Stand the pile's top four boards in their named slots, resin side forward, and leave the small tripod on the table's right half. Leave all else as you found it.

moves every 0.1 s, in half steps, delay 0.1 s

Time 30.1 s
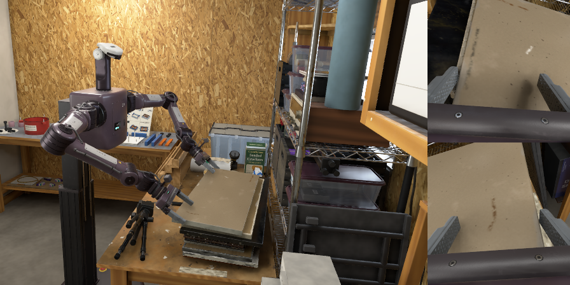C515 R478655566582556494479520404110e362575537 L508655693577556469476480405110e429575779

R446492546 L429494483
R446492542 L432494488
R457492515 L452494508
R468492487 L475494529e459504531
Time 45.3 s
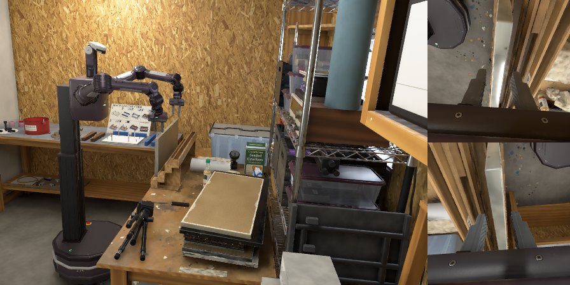C515 R420623768503594535401500510034e353545704 L433622893497594466600500490034e358546917

B501499500
B503494499
B506488498
B510481497
R500502492502500500500 B514475495
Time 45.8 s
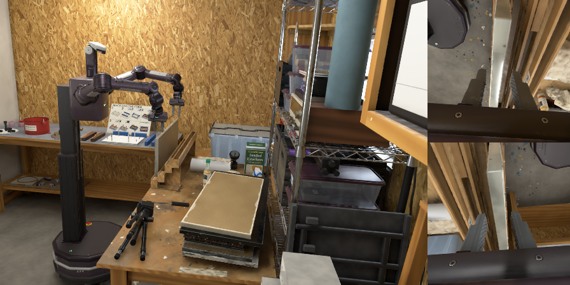C515 R422622765504594534401500511034e355545699 L434622890497594466599500490034e361546912

B516470494
B519465494
R496498498 B522460493
B524455492
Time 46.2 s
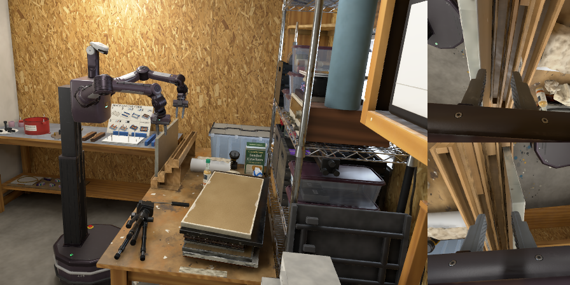C515 R429623747504594535401500512034e362545682 L444622872496594466599500488034e372545895

B526451491
B528447491
B529444490
B531442489
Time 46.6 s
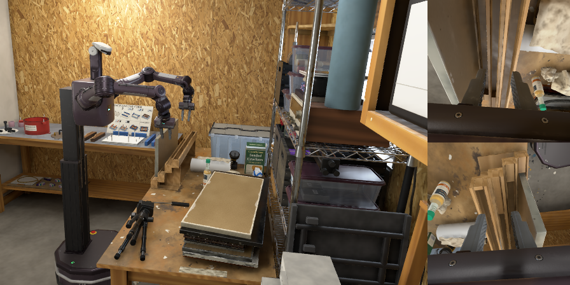C515 R440622721505594535401500515034e371545657 L458622845495594466599500485034e387545870

B532440489
B533439489
B533438489
B533438489
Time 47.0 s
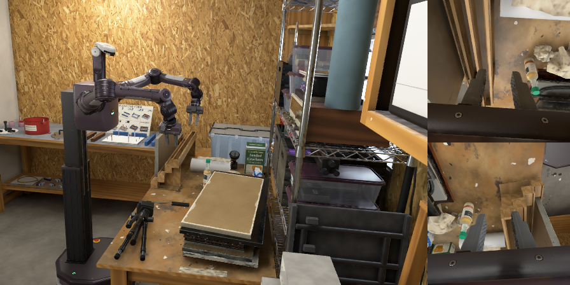C515 R451623689507594535402500519034e380545627 L474622812494594467598500482034e404545839

B532439489
B531441490
B530443490
B529445490
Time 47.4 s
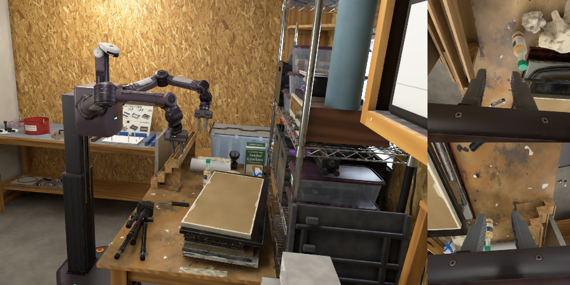C515 R462623656508594534402500522034e388545597 L489622779493594467598500478034e419545809

B528448490
B526452492
B523456493
B521460493
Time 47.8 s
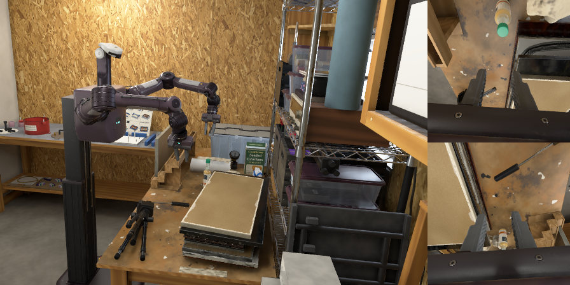C515 R470623629509594534403500524034e395545573 L500622750492594467597500476034e431545784

B519466493
B516472495
B512477496
B509483497
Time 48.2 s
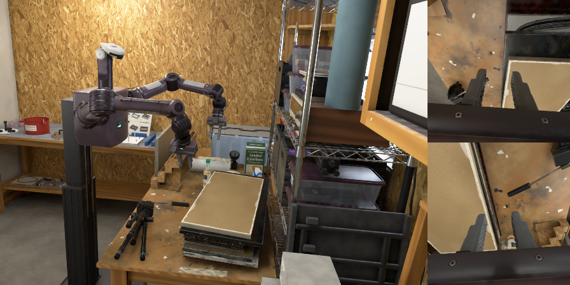C515 R475623611509594534404500526034e398545558 L507622732491594468597500474034e438545768

B506489498
hold
hold
hold
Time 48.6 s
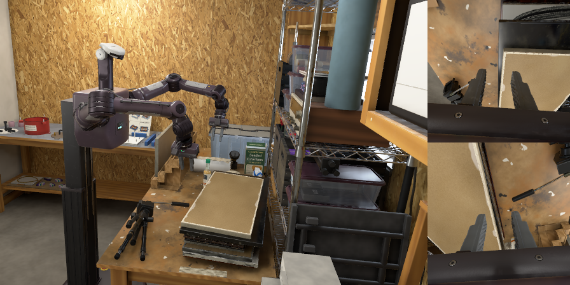C515 R476623606509594534404500527034e399545555 L509622727491594468596500473034e440545765

hold
hold
hold
hold
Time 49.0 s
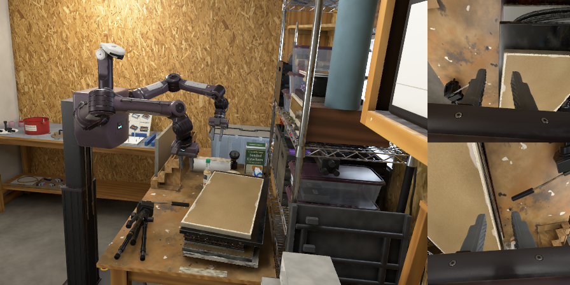C515 R476622607509594534404500527034e399545555 L509622728491594467596500473034e440545765

hold
hold
hold
R497514480484482487540 L496516490507516482540
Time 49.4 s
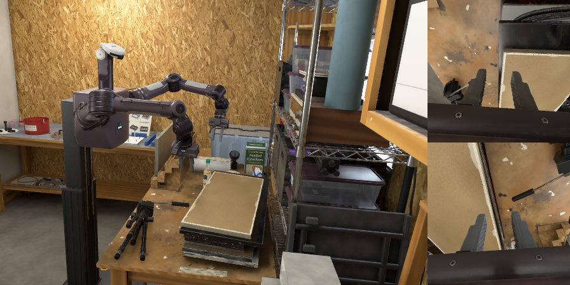C515 R476623607509594534404500527034e399545555 L509622728491594467596500473034e440545765

R498532456471466475540e494506494 L497534478513532464540
R498536450467462469540e488516486 L495536472516538457540e479520537
R498534450465460469540e485524483 L497532472516538457540e483522533
R500534450465460471540e481530479 L499532474516538457540
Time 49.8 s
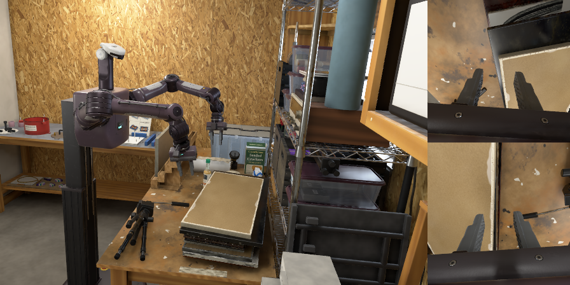C515 R476629598521596518402521500054e395548551 L509629723509597477585480451057e434549774

R502534452465460471540e475526479 L499532472516538457540
R502534454465460469536e469536477 L499534472515536459532e491524520
R502532454465460469500e461550473 L499532472515536459500e491534522
R502530454465462471500e453552474 L499532472514538456500e491540522
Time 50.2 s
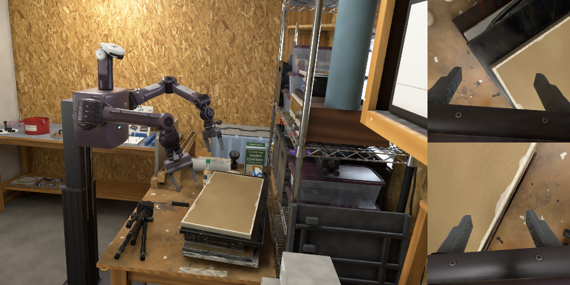C515 R477637587540592502415538463082e387557546 L509637717534592482557464426110e431554779

R502528456465462469500 L499530470516538457500e491538520
R501530458467460469500e435550480 L497530470515536459500e494532514
R501530458467458471500e430550486 L497530470515536459500e493542516
R499530458465460471500e430544492 L497530470516538457500e489544518
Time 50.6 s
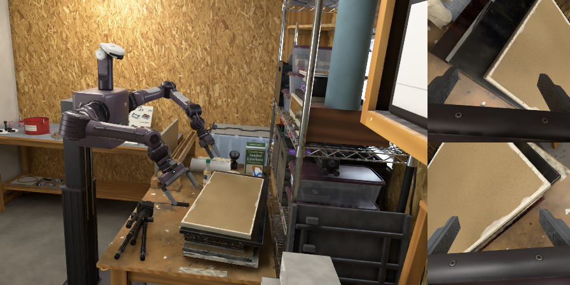C515 R478644577561579495441541430110e372568541 L509644710557579479520461410110e429562783

R501528460465460469500 L497530470514538456500e492544514
R501528460465460469500 L497530470513538458500e492548512
R501526464467462471500e480510501 L495528472513536460500e494552506
R499514478481476481500e488510502 L497516484509522474500e496536502
